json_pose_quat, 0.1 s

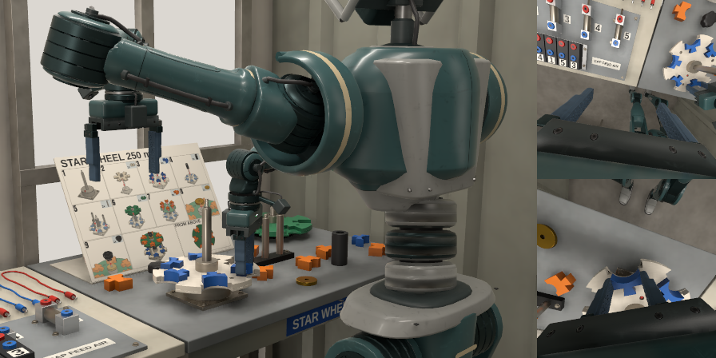R 393 5 78, 0 0 -100, -52 86 0, 47. L 378 300 311, 0 0 -100, 1 -100 0, 110. Base. Camera -675 995 527, 70 -69 -18, -70 -71 1
{"right": {"position": [0.393, 0.005, 0.078], "rotation": [0.001, -0.269, 0.963, 0.000], "gripper": 0.047}, "left": {"position": [0.378, 0.300, 0.311], "rotation": [0.002, -1.000, -0.005, 0.002], "gripper": 0.110}, "base": [0.000, 0.000, 0.000]}

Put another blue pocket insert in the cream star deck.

{"right": {"position": [0.393, 0.005, 0.075], "rotation": [0.002, -0.270, 0.963, -0.002], "gripper": 0.036}}
